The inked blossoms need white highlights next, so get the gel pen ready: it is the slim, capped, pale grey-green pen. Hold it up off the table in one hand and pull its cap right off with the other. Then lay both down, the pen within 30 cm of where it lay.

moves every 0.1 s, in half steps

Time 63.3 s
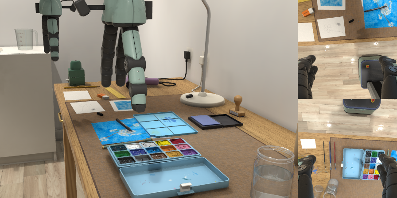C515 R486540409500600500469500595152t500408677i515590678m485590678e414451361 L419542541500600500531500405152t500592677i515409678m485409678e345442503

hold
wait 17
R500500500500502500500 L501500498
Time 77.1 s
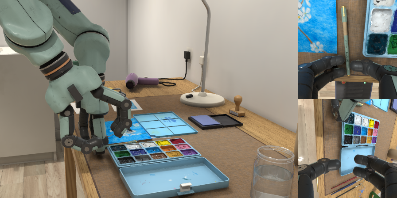C515 R477574428550585517581447526027t500474658i515524660m485524660e390446394 L463598470500600500541500409009t500517658i515485660m485486660e394473476

Lt500497500i500505500m500505500
Lt500496500i500505500m500505500
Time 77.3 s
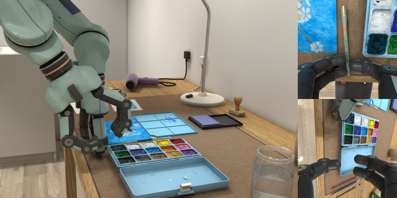C515 R477574428550585517581447526027t500474658i515524660m485524660e390446394 L463598470500600500541500409005t500515658i515488660m485488660e394473476

Lt500496500i500505500m500505500
Lt500500499i500500499m500500499
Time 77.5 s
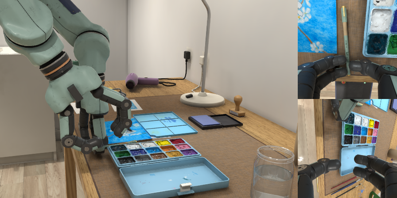C515 R477574428550585517581447526027t500474658i515524660m485524660e390446394 L463598470500600500541500409002t500514659i515489660m485490660e393473476

Lt500499498i500501498m500501498
hold
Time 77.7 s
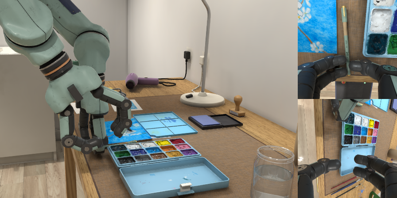C515 R477574428550585517581447526027t500474658i515524660m485524660e390446394 L463598470500600500541500409003t500515658i515489659m485490659e394473476

Lt500497499i500502500m500502500
hold
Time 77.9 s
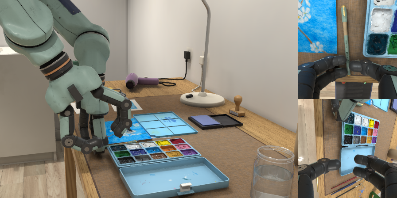C515 R477574428550585517581447526027t500474658i515524660m485524660e390446394 L463599470500600500541500409003t500515658i515489659m485490659e394473476

hold
hold
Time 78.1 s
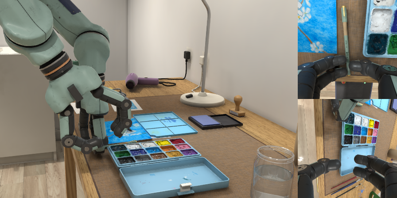C515 R477574428550585517581447526027t500474658i515524660m485524660e390446394 L463598470500600500541500409002t500514658i515490660m485490660e394473476

hold
L500496500
L500490500
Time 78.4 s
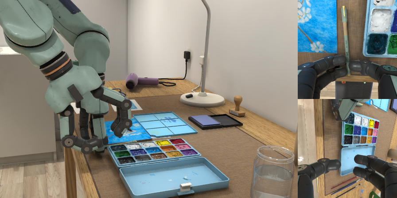C515 R477574428550585517581447526027t500474658i515524660m485524660e390446394 L463598470500600500541500409002t500514658i515490660m485490660e393473476

L500486500
L498482499t500497499i500503499m500503499
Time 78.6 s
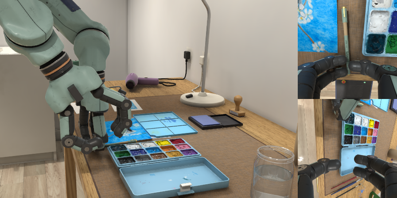C515 R477574428550585517581447526027t500474658i515524660m485524660e390446394 L463596470500600500540500409001t500514658i515490660m485490660e393472476

L498476499
L500470500t500496498i500503498m500504498
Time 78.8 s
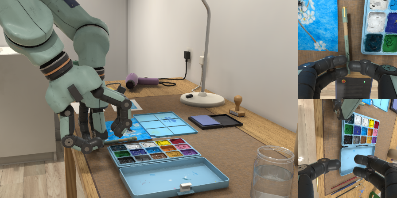C515 R477574428550585517581447526027t500474658i515524660m485524660e390446394 L462594470500600500540500409001t500514659i515490660m485491660e392471476

L500462503497512500500t500495497i500504498m500504498
L499456504496524502500
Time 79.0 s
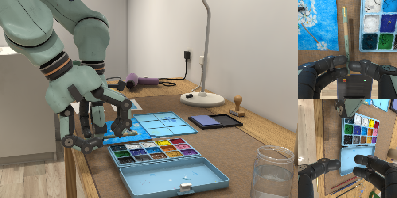C515 R477574428550585517581447526027t500474658i515524660m485524660e390446394 L462589470500600499535499406001t500514658i515490660m485491660e391469476

L498454509495532503500
L498452509493534505500
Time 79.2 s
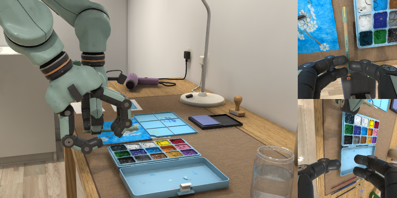C515 R477574428550585517581447526027t500474658i515524660m485524660e390446394 L462584471499600497523497403001t500514658i515490660m485491660e389467478

R499500504 L498454511492536503500
R496500507 L495456514492536503500
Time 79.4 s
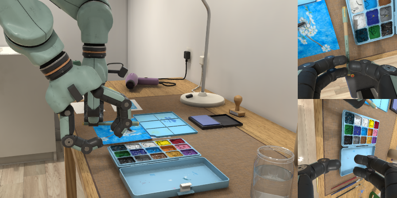C515 R477574428550585517581447526027t500474658i515524660m485524660e390446394 L462579472497600494510495401001t500514658i515490660m485491660e387466481

R495500512 L493460520493536505500
R494500516 L492464525493536505500
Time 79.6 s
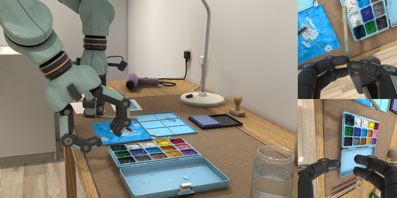C515 R476574430550585517581447526027t500474658i515524660m485524660e389446395 L461575474494600493497492400001t500514658i515490660m485491660e386465483

R494502522 L491468532492536503500
R490502526 L488474538492536503500
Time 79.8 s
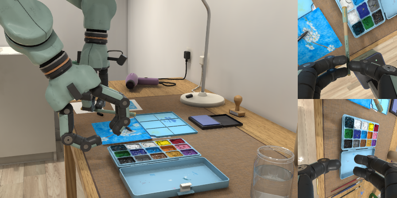C515 R476574432550585517581447527027t500474658i515524660m485524660e388447397 L460572478493599491484489402001t500514658i515490660m485491660e385465486

R488502532 L489484540493536505500e494514532
R487502536 L487492542493538505500
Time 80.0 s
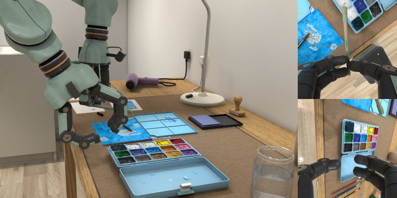C515 R474574436550585517581447526027t500474658i515524660m485524660e387448399 L458570482490599489471487405001t500514658i515490660m485491660e384466489

R484502542 L486500543493538505500
R483502547 L485504545492536503500
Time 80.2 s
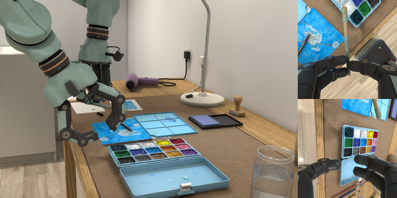C515 R473574440550585517581447526027t500474658i515524660m485524660e385449402 L457570487487598488458484411001t500514658i515490660m485491660e384468492

R483502547 L486506543493536502500
R484502549 L486508543495536503500
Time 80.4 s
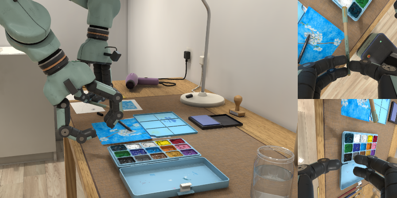C515 R471575445550585517581447526027t500474658i515524660m485524660e382450405 L455571491485598488447481418001t500514658i515490660m485491660e383470495

R481502550 L486508541493536505500
R482502548 L486510543493536505500
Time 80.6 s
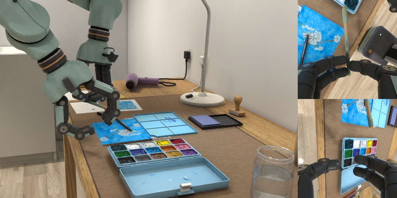C515 R469575451550585517581447526027t500474658i515524660m485524660e380452409 L454572496481597487437478426001t500514658i515490660m485491660e384472497

R484502549 L486510543493536505500
R482502551500502500500 L486512543495536503500
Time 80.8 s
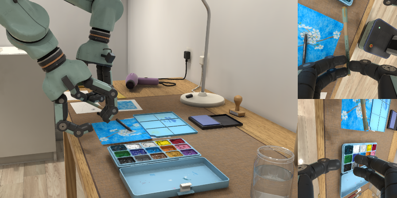C515 R467575456550585517581447526027t500474658i515524660m485524660e377454412 L452573501478597488428475435001t500514658i515490660m485491660e384475498

R481502550 L486512541495536503500
R481502550 L486510541492536503500
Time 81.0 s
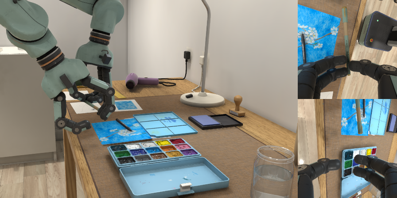C515 R465575461550585516581447526027t500474658i515524660m485524660e374456415 L450574505476596488420473446001t500514658i515490660m485491660e385477500

R484502549 L488508538492536503500
R484502549 L491508529495536503500
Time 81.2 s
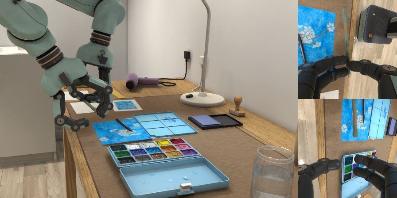C515 R463576467550585516581447526027t500474658i515524660m485524660e372458418 L449575509473596488414471458001t500514658i515490660m485491660e385479501

R485502545 L494504519497530503500
R486500538 L495502512497522503500
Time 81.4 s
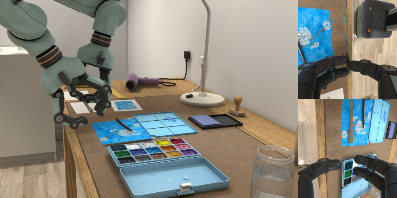C515 R462576471550585516581447526027t500474658i515524660m485524660e370460421 L449575511471595490410470468001t500514658i515490660m485491660e386481501

R491500529 L498502506
R494500519
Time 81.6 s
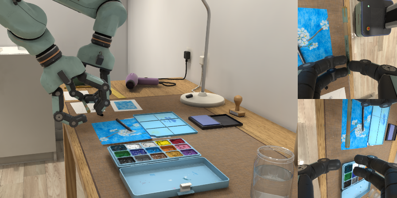C515 R461576474550585516581447526027t500474658i515524660m485524660e369462422 L448576511470595491410469471001t500514658i515490660m485491660e386482501

R498500509 L500498500500500500500
R499500502
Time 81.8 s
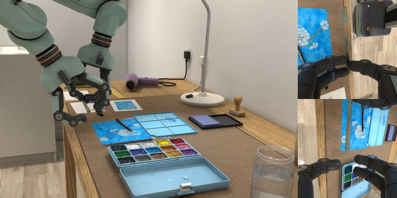C515 R461576475550585516581447526027t500474658i515524660m485524660e368462423 L448576511470595491409469471001t500514658i515490660m485491660e386482501

hold
hold
hold
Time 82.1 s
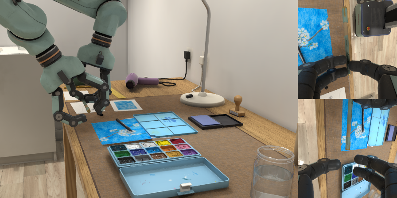C515 R461576475550585516581447526027t500474658i515524660m485524660e368462423 L448576511470595491410469471001t500514658i515490660m485491660e386482501

R494498519 Lt500491495i500507497m500508496
R487498536t500502499i500498499m500498499 Lt500485491i500511494m500512493
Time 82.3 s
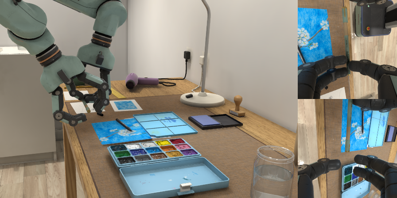C515 R460576477550585517581447526027t500474658i515524660m485524660e368463423 L448576511470595491410469471001t500514659i515491660m485491660e386482501

R483498547t500501500i500499500m500499500 Lt500483489i500514492m500514491
R486498543t500501500i500498500m500499500 L500500500t500482489m500515491
